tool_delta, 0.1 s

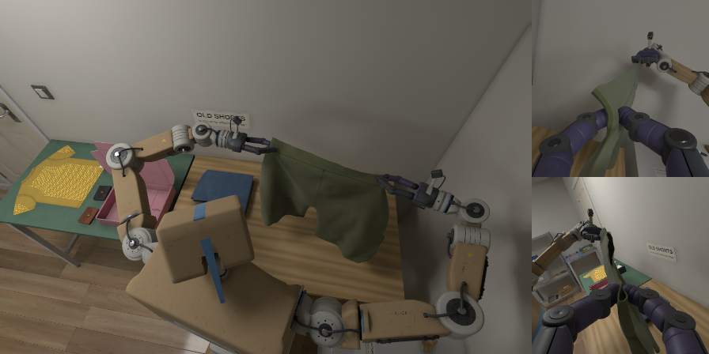R 310 725 518, -84 8 54, 53 37 76, 0, tips 0 -6 147, 0 7 148. L -14 724 655, 97 9 -22, -17 -38 -91, 0, tips 0 4 147, 0 -11 147. Base. Camera 2144, -4 80 60, 100 5 0

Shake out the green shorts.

R500500500500500500500t500533477i500454463 L500500499500500500500t500468478i500546467 B500500500
